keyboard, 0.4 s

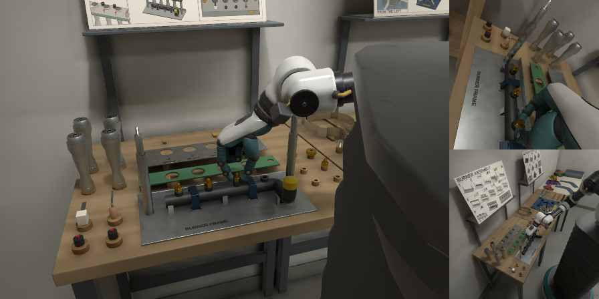R 19 337 569, 1 100 0, -97 1 23, 3, tips 14 34 124, 16 60 125, 6 45 65, -10 41 58, -21 41 52. Base. Camera 393, -1 44 90, 100 2 0

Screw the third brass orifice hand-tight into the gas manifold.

> d1 f1 w1 e44 x3 ring -1 1 -2 little 0 1 -2
